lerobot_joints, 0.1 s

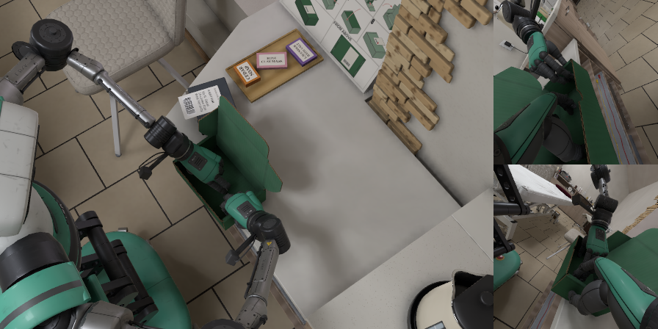R joints 104 49 -125 94 -26 41 85, 462 -110 762, -3 22 -98, -8 97 22, 15, tips 15 37 122, 24 67 125, 6 67 125, -10 41 62, -22 40 56. L joints 85 43 -104 111 49 -36 12, 466 22 737, 21 7 -98, -35 94 -1, 69, tips 13 -7 124, 21 -96 125, 6 -86 125, -10 -41 61, -21 -40 56. Torso joints 196. Base. Camera 298 -542 2041, 19 38 -90, 85 -53 -5
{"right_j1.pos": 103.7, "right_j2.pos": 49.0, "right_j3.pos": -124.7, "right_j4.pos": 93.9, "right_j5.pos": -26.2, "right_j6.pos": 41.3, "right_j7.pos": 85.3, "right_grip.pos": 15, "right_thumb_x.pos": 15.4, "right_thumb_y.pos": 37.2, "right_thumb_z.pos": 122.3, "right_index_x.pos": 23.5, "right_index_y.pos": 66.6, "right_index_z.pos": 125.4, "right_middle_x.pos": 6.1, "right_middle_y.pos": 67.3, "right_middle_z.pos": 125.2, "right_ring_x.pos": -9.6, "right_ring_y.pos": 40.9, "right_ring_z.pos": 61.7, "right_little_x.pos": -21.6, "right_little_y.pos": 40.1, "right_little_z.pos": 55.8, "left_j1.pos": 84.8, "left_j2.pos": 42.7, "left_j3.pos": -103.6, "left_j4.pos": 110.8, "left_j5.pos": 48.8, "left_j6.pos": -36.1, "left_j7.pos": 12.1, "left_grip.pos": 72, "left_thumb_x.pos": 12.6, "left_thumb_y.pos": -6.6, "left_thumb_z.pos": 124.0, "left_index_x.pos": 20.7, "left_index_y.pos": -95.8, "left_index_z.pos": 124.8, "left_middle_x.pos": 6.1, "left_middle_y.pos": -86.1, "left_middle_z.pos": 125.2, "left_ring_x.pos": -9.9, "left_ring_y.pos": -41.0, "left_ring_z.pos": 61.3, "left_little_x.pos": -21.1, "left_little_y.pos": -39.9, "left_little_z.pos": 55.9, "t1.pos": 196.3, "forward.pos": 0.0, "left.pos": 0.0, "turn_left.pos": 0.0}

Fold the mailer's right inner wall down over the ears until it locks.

{"right_j1.pos": 103.3, "right_j2.pos": 49.0, "right_j3.pos": -124.5, "right_j4.pos": 93.2, "right_j5.pos": -26.0, "right_j6.pos": 41.7, "right_j7.pos": 84.8, "right_grip.pos": 0, "right_thumb_x.pos": 16.4, "right_thumb_y.pos": 44.7, "right_thumb_z.pos": 120.0, "right_index_x.pos": 22.5, "right_index_y.pos": 57.7, "right_index_z.pos": 123.7, "right_middle_x.pos": 6.2, "right_middle_y.pos": 59.4, "right_middle_z.pos": 123.2, "right_ring_x.pos": -9.6, "right_ring_y.pos": 41.4, "right_ring_z.pos": 60.6, "right_little_x.pos": -21.3, "right_little_y.pos": 40.2, "right_little_z.pos": 55.2, "left_j1.pos": 84.1, "left_j2.pos": 42.3, "left_j3.pos": -104.4, "left_j4.pos": 109.5, "left_j5.pos": 49.1, "left_j6.pos": -35.3, "left_j7.pos": 11.2, "left_grip.pos": 57, "left_thumb_x.pos": 15.1, "left_thumb_y.pos": -9.5, "left_thumb_z.pos": 125.0, "left_index_x.pos": 23.6, "left_index_y.pos": -89.6, "left_index_z.pos": 125.7, "left_middle_x.pos": 6.1, "left_middle_y.pos": -87.3, "left_middle_z.pos": 125.2, "left_ring_x.pos": -9.9, "left_ring_y.pos": -41.5, "left_ring_z.pos": 60.1, "left_little_x.pos": -20.9, "left_little_y.pos": -40.5, "left_little_z.pos": 54.9, "t1.pos": 195.5, "forward.pos": 0.0, "left.pos": -0.1, "turn_left.pos": 0.0}
